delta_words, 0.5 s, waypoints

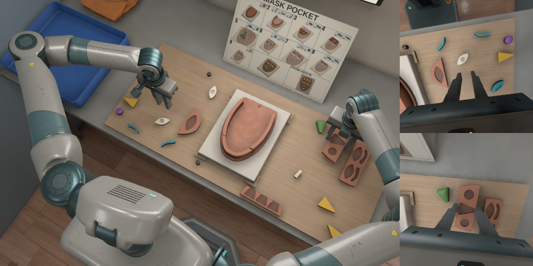R 380 1219 479, 0 100 0, 83 0 -56, 56. L -220 1177 627, 0 100 0, -86 0 51, 28. Base. Camera 1264, -7 92 39, 100 8 0

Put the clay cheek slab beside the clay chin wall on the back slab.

R left 122 up 71 away 9 ccw 35 close 10 L left 1 tipaway 0 B500500500
